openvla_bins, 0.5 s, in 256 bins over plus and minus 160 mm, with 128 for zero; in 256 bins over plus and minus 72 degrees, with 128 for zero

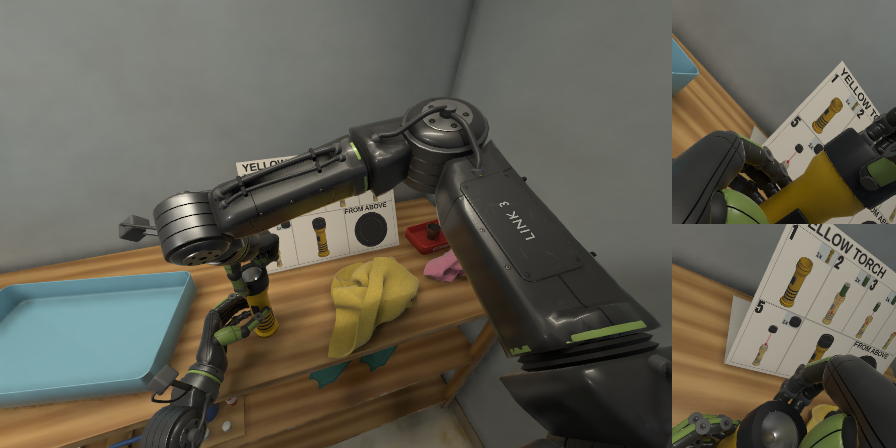R -156 95 489, -1 79 61, 14 -61 78, 51, tips 15 13 124, 24 79 125, 6 78 125, -10 40 59, -21 39 53. L -161 162 537, 73 -42 54, 68 45 -58, 34, tips 15 -22 124, 21 -70 125, 4 -71 125, -13 -71 122, -28 -67 109. Base. Head -22 38. Camera 553, 0 -79 -62

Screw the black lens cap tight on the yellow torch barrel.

127 129 128 127 190 175 97 127 114 131 129 136 130 128 135 130 128 129 127 128 129 127 127 128 128 128 128 128 51 128 128 128 128 128 128 128 128 128 128 128 128 128 128 128 128 128 128 128 128
